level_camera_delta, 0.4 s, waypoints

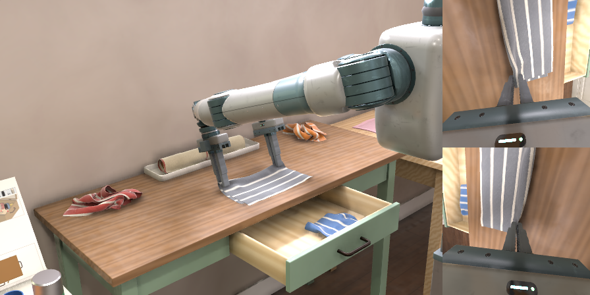R 179 734 1810, 21 94 -27, -60 34 73, 5. L -22 733 1647, 21 94 -26, 59 -34 -73, 13. Base. Camera 1622, -1 34 94, 100 4 0

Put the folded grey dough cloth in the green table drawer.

R498496502505501504525 L498496503504500504517 B500500500
